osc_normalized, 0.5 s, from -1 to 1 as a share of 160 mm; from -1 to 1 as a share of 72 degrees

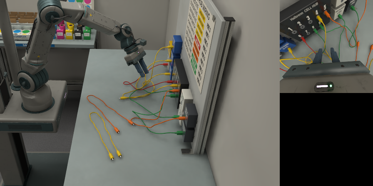R 597 20 157, 49 -30 -82, -52 -85 0, 28. Base. Camera 495 -1257 968, 5 81 -59, 100 -3 4

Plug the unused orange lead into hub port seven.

[-0.269, -0.823, -0.137, 0.004, 0.003, -0.131, 0.50, 0.000, 0.000, 0.000]
